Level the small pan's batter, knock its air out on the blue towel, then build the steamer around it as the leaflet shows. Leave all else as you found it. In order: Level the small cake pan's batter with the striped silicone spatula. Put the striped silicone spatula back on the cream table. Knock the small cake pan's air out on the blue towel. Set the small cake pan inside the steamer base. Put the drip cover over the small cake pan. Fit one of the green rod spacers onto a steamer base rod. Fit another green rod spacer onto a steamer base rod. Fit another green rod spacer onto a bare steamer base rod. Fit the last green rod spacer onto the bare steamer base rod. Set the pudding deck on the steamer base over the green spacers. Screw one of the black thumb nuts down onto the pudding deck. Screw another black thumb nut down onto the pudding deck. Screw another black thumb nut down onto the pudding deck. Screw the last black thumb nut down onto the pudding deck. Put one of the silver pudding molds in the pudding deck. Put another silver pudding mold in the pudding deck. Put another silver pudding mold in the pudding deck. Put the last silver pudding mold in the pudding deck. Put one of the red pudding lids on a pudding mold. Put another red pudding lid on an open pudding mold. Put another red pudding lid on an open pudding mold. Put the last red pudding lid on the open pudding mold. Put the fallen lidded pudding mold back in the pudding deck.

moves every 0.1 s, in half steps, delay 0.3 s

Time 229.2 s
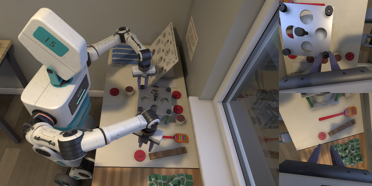C552 R517750358500600500591500458040e450673324 L514760462500600500400500496027e483711528

L500500497500612500500e501500499
L500500497500612500500
L500500497500612500500
L499500499500612500500
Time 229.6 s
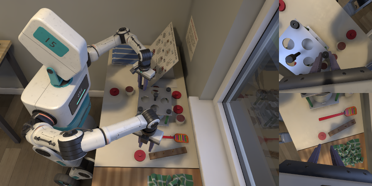C552 R517750358500600500591500458040e450673324 L514760462500600500423500564027e484712527

L499500499500612500510
L499500499500612500507e500500500
L499500499500598500500
L499500499500520500500
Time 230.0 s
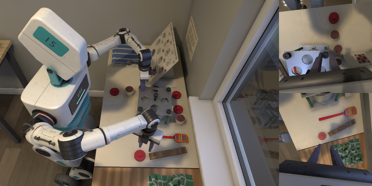C552 R517750358500600500591500458040e450672324 L514760462500600500506500600027e484713527

L500500500500436500500
L501500501500396500500
L501500501500388500500e497494503
L500500500500386500500
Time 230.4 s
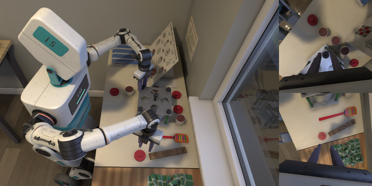C552 R517750358500600500591500458040e450672324 L514760461500600500558500582037e484713527

L500500500500388500500
L500500500500388500500e500492497
L500500500500396500500
L500498500500434500500
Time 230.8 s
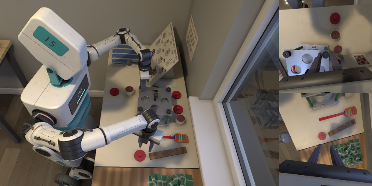C552 R517750358500600500591500458040e450672324 L514760461500600500481500598034e484713527

hold
hold
hold
L500502500500454500500
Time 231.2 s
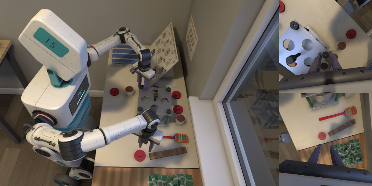C552 R517750358500600500591500458040e450673325 L514760461500600500422500563034e484712528

L500502500500406500500
L500500500500390500500e499494501
L500500500500390500500
L500500500500388500500
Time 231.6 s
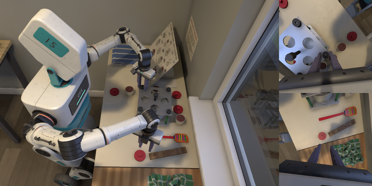C552 R517750358500600500591500458040e450673325 L514760461500600500414500551034e484712528

L500500500500388500500
L500498500499388501500e499494501
L500500500499388501500
L500500500500388500500
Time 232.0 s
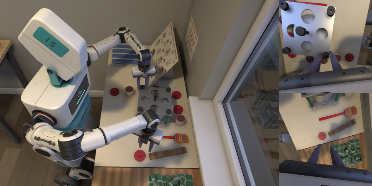C552 R517750358500600500591500458040e450673325 L514760461501600500402501481034e483711528

L500502500500388500500e500492497
L500500500500390500500
L500498500500388500500
L500498500499388501500
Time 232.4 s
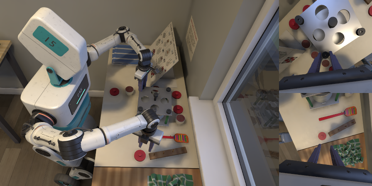C552 R517750358500600500591500458040e450672324 L514760461500600500458500409034e483710528

L500500500499388501465
L500502500500388500500e497494503
L500500500500404500500
L501500499500482500500
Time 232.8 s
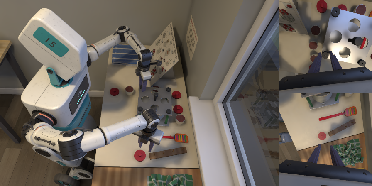C552 R517750358500600500591500458040e450673324 L514760461500600500529500404034e483709528

L501500499500564500500
L501500499500604500500e500498500
L501500499500614500500
L501500499500614500500
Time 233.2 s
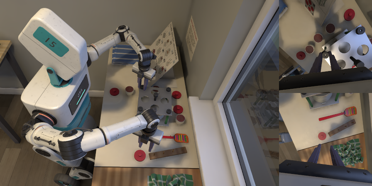C552 R517750358500600500591500458040e450673325 L514760462500600500581500442027e483709528

L501500499500614500500
L501500499500614500500
L501500499500614500500
L501500499500614500500e500498500
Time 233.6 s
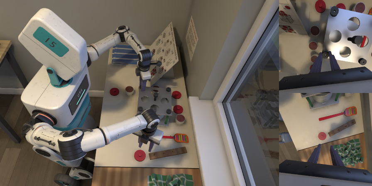C552 R516750358500600500591500458040e450673325 L514760462500600500526500403027e483709528

L501500499500614500500
L501500499500614500500
L501500499500614500500
L500500497500614500500
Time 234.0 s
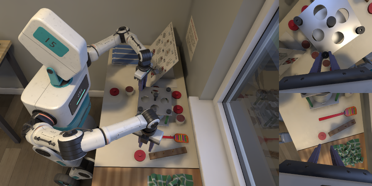C552 R517750358500600500591500458040e450673325 L514760462500600500445500416027e483710528

L500500497500612500500e500498500
L500500497500612500500
L500500497500614500500
L500500497500614500500
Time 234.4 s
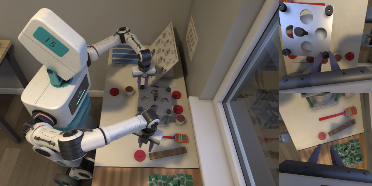C552 R517750358500600500591500458040e450673325 L514760462500600500400500496027e484712527

L500500497500614500500
L500500497500612500500
L500500497500612500500e501502499
L500500497500614500500
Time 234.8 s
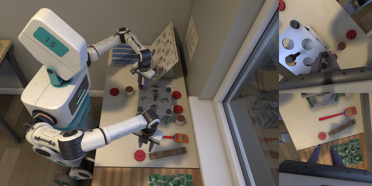C552 R517750358500600500591500458040e450673325 L514760462500600500430500571027e484712527

L500500497500614500510
L499500499500614500507e500502500
L499500499500598500500
L500500500500520500500
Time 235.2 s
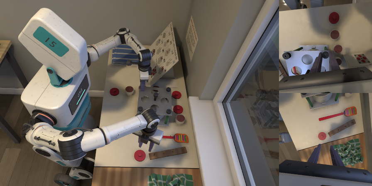C552 R517750358500600500591500458040e450673324 L514760462500600500506500600027e484713527

L500500500501436501500
L500500500501396501500e500494500
L500500500500388500500
L500498500500388500500
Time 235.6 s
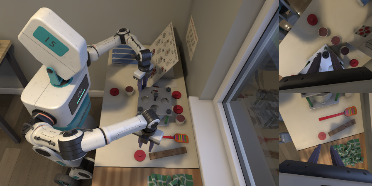C552 R517750358500600500591500458040e450672324 L514761461500600500558500582037e484714527

L500500500500388500500
L500500500500388500500e497494503
L500500500500388500500
L500500500500388500500
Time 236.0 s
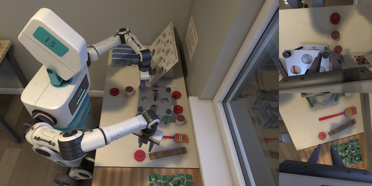C552 R516750358500600500591500458040e450673324 L514760461500600500492500600034e484713527

L500500500500388500500
L500500500500388500500e499494501
L500500500500388500500
L500500500500388500500
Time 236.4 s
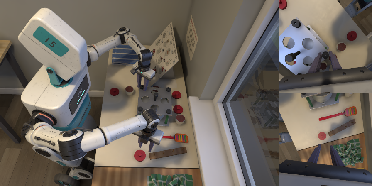C552 R517750358500600500591500458040e450673324 L514760461500600500414500552034e484712528

L500500500501390501500e499492501
L500500500500390500500
L500500500500388500500
L500500500499388501500
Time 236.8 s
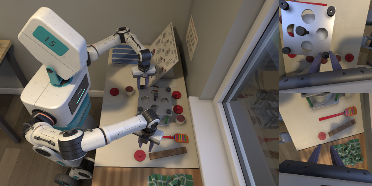C552 R517750358500600500591500458040e450672324 L514760461501600500402500481034e483711528

L500500500499388501465
L500500500500388500500e497494503
L500500500500396500500
L500500500500434500500
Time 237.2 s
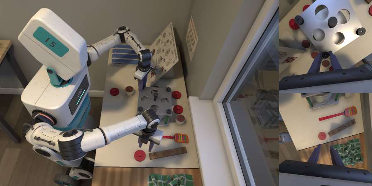C552 R517750358500600500591500458040e450673324 L514760462500600500448500414034e483710528

L500500500
hold
hold
hold
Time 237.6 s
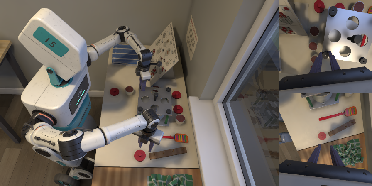C552 R517750358500600500591500458040e450673324 L514760462500600500526500403027e483709528

hold
L500500497500546500500
L500500497500592500500
L501500499500612500500e500500500
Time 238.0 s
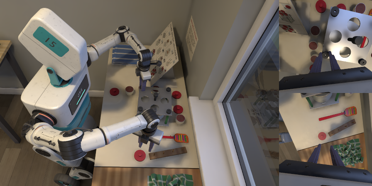C552 R517750358500600500591500458040e450673325 L514760462500600500527500404027e483709528

L501500499500614500500
L501500499500612500500
L501500499500612500500
L501500499500612500500e501500499
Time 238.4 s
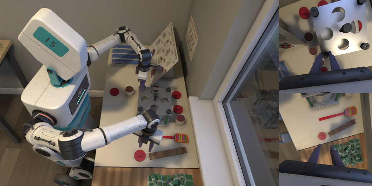C552 R517750358500600500591500458040e450673325 L514760462500600500473500404027e483710528

L501500499500614500500
L501500499500614500500
L501500499500612500500
L500500500500612500500
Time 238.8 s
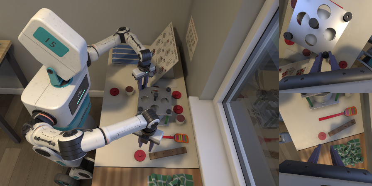C552 R517750358500600500591500458040e450673325 L514760462500600500416500446027e483711528

L501500501500612500500e499498501
L501500501500614500500
L500500500500496500500
hold
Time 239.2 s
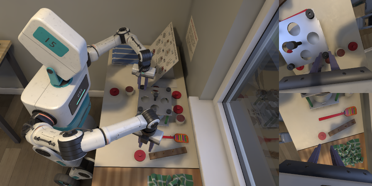C552 R516750358500600500591500458040e450673324 L514760461500600500407500536026e484712527

hold
hold
hold
L500500500500542500500
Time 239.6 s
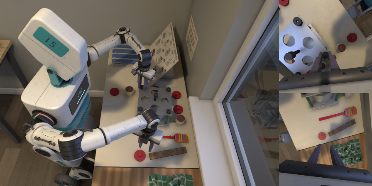C552 R517750358500600500591500458040e450673325 L514760461500600500417500555026e484712527

L500500500500590500500
L500500500500614500500
L500500500500612500500
L500500500500586500500e499498501
